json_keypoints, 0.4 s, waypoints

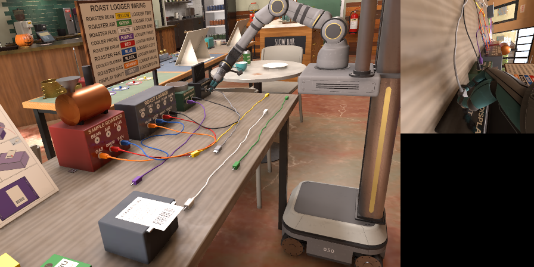R 623 79 45, 57 0 -82, 0 100 0, 6, tips 13 26 104, 13 51 105, 6 37 53. Base. Camera -43 1530 448, 43 -82 -37, -90 -43 -8
{"arm": {"points": [554.0, 78.6, 143.3, 622.7, 65.5, 44.9, 622.8, 91.6, 44.9], "thumb": [12.7, 25.5, 103.9], "index": [13.1, 51.0, 104.9], "middle": [5.6, 37.3, 53.5]}, "base": [0.0, 0.0, 0.000]}

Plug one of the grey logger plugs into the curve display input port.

{"arm": {"points": [561.6, 77.8, 143.0, 630.5, 67.7, 44.7, 630.5, 87.7, 44.7], "thumb": [13.7, 38.0, 100.1], "index": [15.0, 39.0, 100.8], "middle": [5.5, 37.4, 53.4]}}
